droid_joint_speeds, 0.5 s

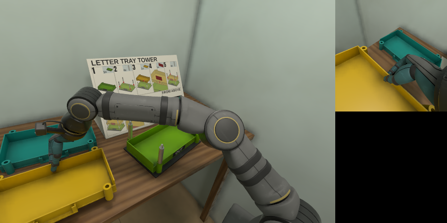R joints 2 49 54 57 -39 59 55, 577 296 55, -24 42 -87, 96 -4 -29, 0, tips 13 32 105, 14 43 102, 2 42 101. Torso joints 326. Camera 172 360 450, 52 -68 -51, -75 -66 12

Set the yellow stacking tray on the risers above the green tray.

[0.00, 0.00, 0.00, -0.01, 0.00, 0.01, 0.00, 1.00, 0.000, 0.000, 0.000, 0.000, 0.000, 0.000, 0.000, 0.000, 0.000, 0.000]
